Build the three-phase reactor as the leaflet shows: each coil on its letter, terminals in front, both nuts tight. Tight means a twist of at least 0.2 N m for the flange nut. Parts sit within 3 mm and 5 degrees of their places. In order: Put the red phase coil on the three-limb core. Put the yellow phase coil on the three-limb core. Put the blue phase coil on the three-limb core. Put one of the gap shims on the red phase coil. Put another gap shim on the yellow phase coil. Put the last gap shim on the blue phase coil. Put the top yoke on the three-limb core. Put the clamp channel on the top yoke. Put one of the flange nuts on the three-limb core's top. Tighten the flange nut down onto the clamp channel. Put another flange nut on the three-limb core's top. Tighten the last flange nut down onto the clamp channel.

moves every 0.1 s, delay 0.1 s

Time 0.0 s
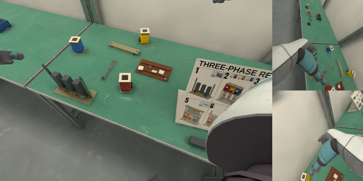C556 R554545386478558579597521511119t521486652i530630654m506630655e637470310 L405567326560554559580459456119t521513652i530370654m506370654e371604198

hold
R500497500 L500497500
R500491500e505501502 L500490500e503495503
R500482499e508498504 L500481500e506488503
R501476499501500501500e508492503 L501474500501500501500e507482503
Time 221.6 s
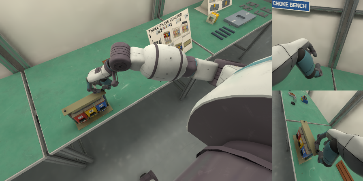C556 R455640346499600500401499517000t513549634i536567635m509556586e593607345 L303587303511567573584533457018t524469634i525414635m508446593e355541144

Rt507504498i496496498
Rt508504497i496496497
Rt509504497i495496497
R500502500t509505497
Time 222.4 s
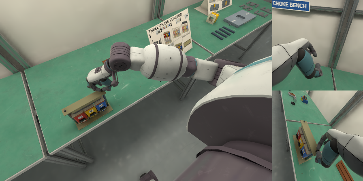C556 R455640346499600500401499517000t522545635i528571637m509556586e593607345 L303587303511567573584533457018t524469634i525414635m508446593e355541144

Rt502497499i499503500
Rt501495499i499505500
Rt498496500i501505500
Rt493499500i505502500
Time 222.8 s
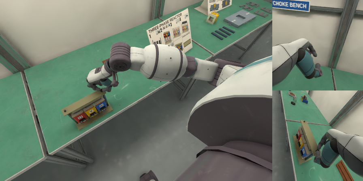C556 R455640346499600500401499517002t525542634i527573636m509556586e593607345 L303587303511567573584533457018t524469634i525414635m508446593e355541144

Rt489503500i510497500
Rt488506500i511494500
Rt493507500i507493500
Rt499507499i500493498
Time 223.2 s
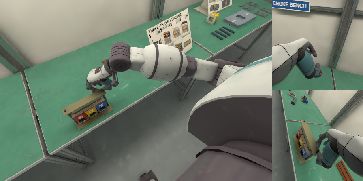C556 R455640346499600500401499517001t515543634i536573637m509556586e593607345 L303587303511567573584533457018t524469634i525414635m508446593e355541144

Rt505508498i495492497
Rt507508498i494492497
Rt507505499i497496499
Ri497496498
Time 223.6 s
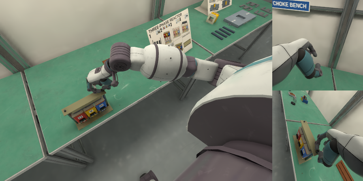C556 R455640346499600500401499517000t513549634i536567636m509556586e593607345 L303587303511567573584533457018t524469634i525414635m508446593e355541144

Rt508504498i496496497
Rt509504497i496496497
Rt509504497i495496497
Rt509505496i496495496
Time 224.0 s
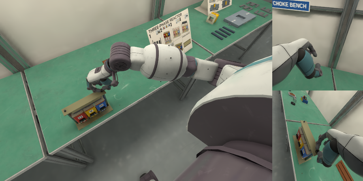C556 R455640346499600500401499517000t517547635i533569637m509556586e593606345 L303587303511567573584533457018t524469634i525414635m508446593e355541144

Rt507506496i496495496
Rt507507496
Rt506507496i500494497
Rt503499499i500502500
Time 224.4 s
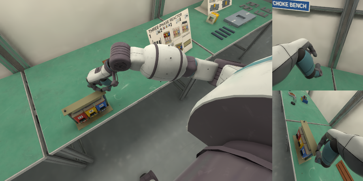C556 R455640346499600500401499517000t523544635i527571636m509556586e593607345 L303587303511567573584533457018t524469634i525414635m508446593e355541144

Rt502496499i500505500
Rt500495499
Rt495497500i503503500
Rt490501500i508499500
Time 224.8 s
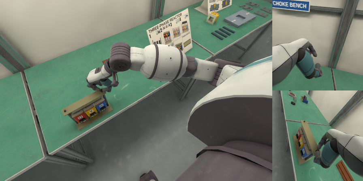C556 R455640346499600500401499517003t525541634i527575636m509556586e593607345 L303587303511567573584533457018t524469634i525414635m508446593e355541144

Rt488505500i511495500
Rt491507500i509494500
Rt496507500i503494499
Rt503508499i497493498
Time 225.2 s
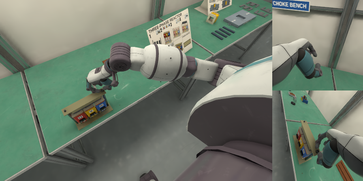C556 R455640346499600500401499517000t513544634i538571636m509556586e593607345 L303587303511567573584533457018t524469634i525414635m508446593e355541144

Rt506508498i494492497
Rt507505499
Ri497496498
Rt508504498
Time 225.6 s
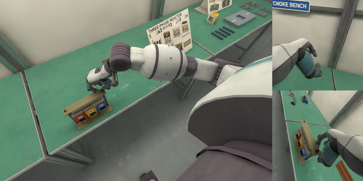C556 R455640346499600500401499517000t513549635i535567636m509556586e593607345 L303587303511567573584533457018t524469634i525414635m508446593e355541144

Rt508504497i496496497
Rt509504497
Rt509505496i495496496
Rt508506496i496495496
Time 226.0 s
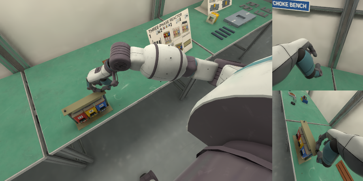C556 R455640346499600500401499517000t518546635i533569637m509556586e593606345 L303587303511567573584533457018t524469634i525414635m508446593e355541144

Rt507506496
Rt506507496i498494497
Rt503499499i499501500
Rt502497499i499504500
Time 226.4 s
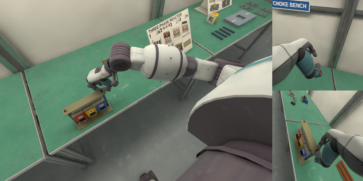C556 R455640346499600500401499517000t523544635i528571636m509556586e593607345 L303587303511567573584533457018t524469634i525414635m508446593e355541144

Rt501495499i499505500
Rt497496500i501504500
Rt492499500i506501500
R500501500t488504500i511497500
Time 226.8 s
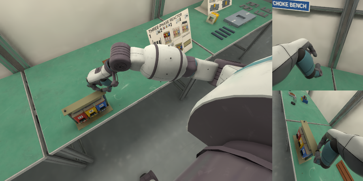C556 R455640346499600500401499517005t525540634i527575636m509556586e593607345 L303587303511567573584533457018t524469634i525414635m508446593e355541144

Rt489507500i511494500
R500500500t494507500i506494499
Rt501507499i499493498
Rt506508498i495492497
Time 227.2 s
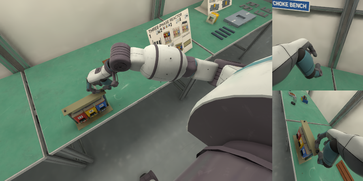C556 R455640346499600500401499517000t512546634i539570636m509556586e593607345 L303587303511567573584533457018t524469634i525414635m508446593e355541144

Rt507508498i495492497
Rt507505499i497496499
Rt507504498i496496498
Rt508504497
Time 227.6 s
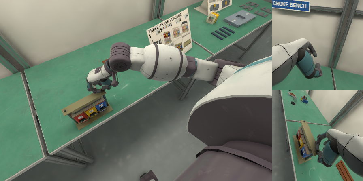C556 R455640346499600500401499517000t513549634i536567636m509556586e593607345 L303587303511567573584533457018t524469634i525414635m508446593e355541144

Rt509504497i496496497
Rt509505497i496496497
Rt509506496i496496496
Rt508506496i496495496
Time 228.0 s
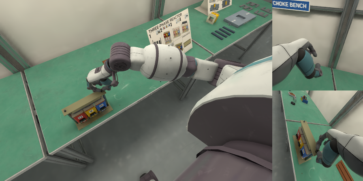C556 R455640346499600500401499517000t519545635i532569637m509556586e593607345 L303587303511567573584533457018t524469634i525414635m508446593e355541144

hold
Rt505507496i499494497
Rt502498499i499502500
Rt501495499i499505500
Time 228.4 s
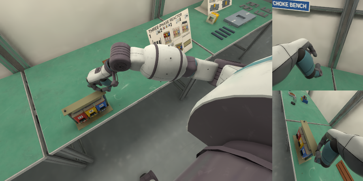C556 R455640346499600500401499517000t524544635i527571636m509556586e593607345 L303587303511567573584533457018t524469634i525414635m508446593e355541144

Rt499496499i500505500
Rt494497500i504503500
Rt490502500i510498500
Rt488506500i511495500
